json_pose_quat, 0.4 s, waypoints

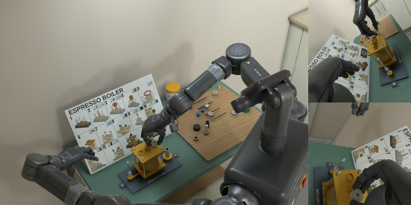R 462 -64 191, 0 1 -100, 88 48 1, 18, tips 15 29 124, 23 62 126, 6 62 125, -10 43 56, -22 42 51. L 596 194 209, -4 -28 -96, 10 95 -28, 96, tips 15 12 123, 21 -106 124, 4 -106 125, -13 -107 122, -28 -104 102. Base. Camera -147 727 1281, 45 -60 -66, -83 -56 -6
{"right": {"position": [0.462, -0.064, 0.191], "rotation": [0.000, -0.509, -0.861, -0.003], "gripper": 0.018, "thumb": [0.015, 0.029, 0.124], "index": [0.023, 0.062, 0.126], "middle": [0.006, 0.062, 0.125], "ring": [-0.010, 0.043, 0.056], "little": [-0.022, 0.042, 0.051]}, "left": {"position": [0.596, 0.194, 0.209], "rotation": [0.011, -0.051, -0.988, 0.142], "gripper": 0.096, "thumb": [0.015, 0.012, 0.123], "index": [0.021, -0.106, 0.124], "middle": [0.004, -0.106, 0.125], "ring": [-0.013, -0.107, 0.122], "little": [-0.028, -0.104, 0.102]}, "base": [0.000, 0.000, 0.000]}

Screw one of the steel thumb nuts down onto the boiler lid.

{"right": {"position": [0.476, -0.001, 0.185], "rotation": [0.000, -0.477, -0.879, -0.005], "gripper": 0.003, "thumb": [0.016, 0.038, 0.122], "index": [0.023, 0.057, 0.124], "middle": [0.006, 0.058, 0.123], "ring": [-0.010, 0.042, 0.056], "little": [-0.021, 0.041, 0.051]}, "left": {"position": [0.596, 0.195, 0.208], "rotation": [0.011, -0.051, -0.989, 0.142]}}
